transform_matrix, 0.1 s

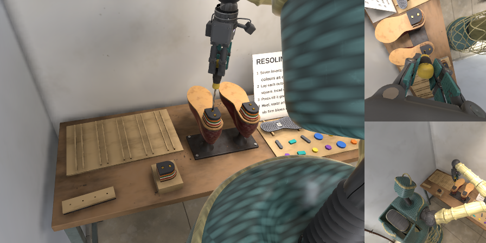R 614 -212 395, 0 0 -100, -71 70 0, 31. Base. Camera 2 204 822, 66 -32 -67, -41 -91 3
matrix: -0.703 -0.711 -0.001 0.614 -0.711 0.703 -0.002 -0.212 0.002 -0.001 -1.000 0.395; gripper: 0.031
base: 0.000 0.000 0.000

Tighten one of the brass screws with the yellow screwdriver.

matrix: -0.944 -0.331 -0.002 0.616 -0.331 0.944 -0.001 -0.211 0.002 -0.001 -1.000 0.392; gripper: 0.000
